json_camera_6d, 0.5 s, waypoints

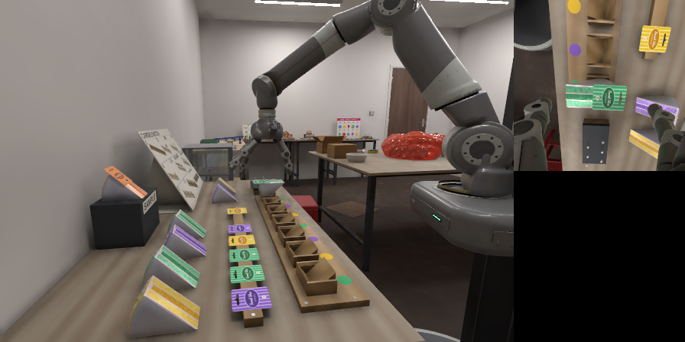R 34 -8 904, 0 98 18, -99 2 -13, 147, tips 0 -85 179, 30 124 157, 0 86 180, -30 124 157. Base. Camera 1071, -1 -98 -19
{"arm": {"position": [0.034, -0.008, 0.904], "rotation": [0.130, 0.183, -0.975, -0.991, 0.022, -0.128], "gripper": 0.147, "thumb": [0.000, -0.085, 0.179], "index": [0.030, 0.124, 0.157], "middle": [0.000, 0.086, 0.180], "ring": [-0.030, 0.124, 0.157]}, "base": [0.000, 0.000, 0.000]}

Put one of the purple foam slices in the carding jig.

{"arm": {"position": [0.033, -0.015, 0.903], "rotation": [0.182, 0.192, -0.964, -0.983, 0.028, -0.180], "gripper": 0.139, "thumb": [0.000, -0.081, 0.176], "index": [0.030, 0.124, 0.157], "middle": [0.000, 0.079, 0.177], "ring": [-0.030, 0.124, 0.157]}, "base": [0.000, 0.000, 0.000]}
